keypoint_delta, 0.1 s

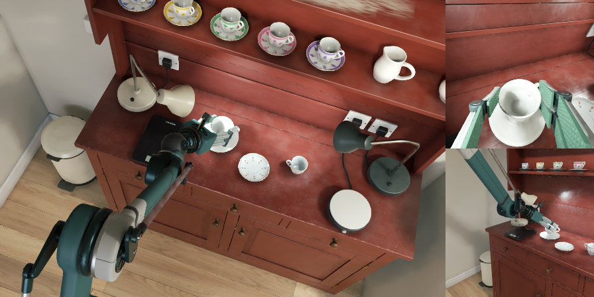R 107 1378 849, 54 57 62, 76 -1 -65, 84. Camera 1475, 7 88 48, 100 -8 0

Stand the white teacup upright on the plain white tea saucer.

R499508501502499496491501509
